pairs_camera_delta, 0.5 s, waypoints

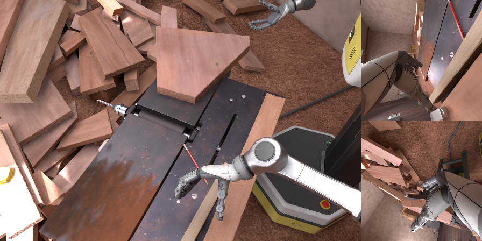R 365 -523 1445, -98 -10 -19, -21 69 70, 104, tips 9 -10 133, 25 113 135, 7 113 135, -11 113 131. L 55 228 816, -36 92 17, 86 40 -31, 104, tips 9 10 133, 25 -110 136, 6 -113 135, -12 -114 131. Camera 1678, 0 -61 -79

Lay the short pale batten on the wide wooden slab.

R: position x=+0 y=+0 z=+0 rotation rx=-0.1 ry=-0.2 rz=-0.3 thumb thumb_x=+0 thumb_y=+0 thumb_z=+0 index index_x=+0 index_y=+0 index_z=+0 middle middle_x=+0 middle_y=+0 middle_z=+0 ring ring_x=+0 ring_y=+0 ring_z=+0 | L: position x=-1 y=+9 z=+11 grip=-12 thumb thumb_x=+1 thumb_y=-8 thumb_z=+1 index index_x=+0 index_y=+6 index_z=+0 middle middle_x=+0 middle_y=+9 middle_z=+0 ring ring_x=+1 ring_y=+10 ring_z=+0
